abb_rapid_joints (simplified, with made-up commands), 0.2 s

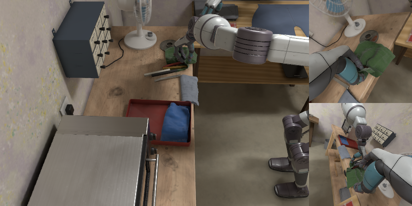R joints 84 87 -61 110 118 -43 -41, 642 -402 1003, 16 19 -97, 62 74 25, 64, tips 21 16 153, 30 100 154, 6 100 154. L joints 124 2 -116 77 81 -50 55, 764 -235 872, -18 9 -98, -86 46 20, 14, tips 22 -38 153, 30 -72 155, 6 -75 154. Torso joints 435. Base. Camera 791 1004 1855, 9 -67 -74, -100 -9 -4
T_ROB_R: MoveAbsJ [84.1,86.6,-61.1,110.4,118.0,-42.6,-41.3], v10, fine, tool0;
T_ROB_R: g_MoveTo 64.3;
T_ROB_R: Set_thumb [21.3,15.6,153.0];
T_ROB_R: Set_index [30.1,100.3,154.5];
T_ROB_R: Set_middle [5.6,100.4,154.2];
T_ROB_L: MoveAbsJ [124.3,1.7,-115.6,77.4,80.7,-50.3,55.2], v10, fine, tool0;
T_ROB_L: g_MoveTo 14.3;
T_ROB_L: Set_thumb [21.9,-38.5,153.2];
T_ROB_L: Set_index [29.9,-71.8,155.0];
T_ROB_L: Set_middle [5.5,-74.6,154.3];
Set_torso [435.2];
Set_base [0.0,0.0,0.0];

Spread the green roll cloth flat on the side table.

T_ROB_R: MoveAbsJ [84.1,86.6,-61.1,110.5,117.9,-42.7,-41.1], v10, fine, tool0;
T_ROB_R: g_MoveTo 64.2;
T_ROB_R: Set_thumb [21.4,16.3,153.1];
T_ROB_R: Set_index [30.1,100.5,154.2];
T_ROB_R: Set_middle [5.7,100.8,154.1];
T_ROB_L: MoveAbsJ [124.6,2.6,-116.0,79.6,77.8,-48.5,57.0], v50, fine, tool0;
T_ROB_L: g_MoveTo 5.9;
T_ROB_L: Set_thumb [20.9,-42.5,153.2];
T_ROB_L: Set_index [29.9,-65.8,154.4];
T_ROB_L: Set_middle [5.5,-69.5,154.3];
Set_base [0.2,-0.2,0.0];
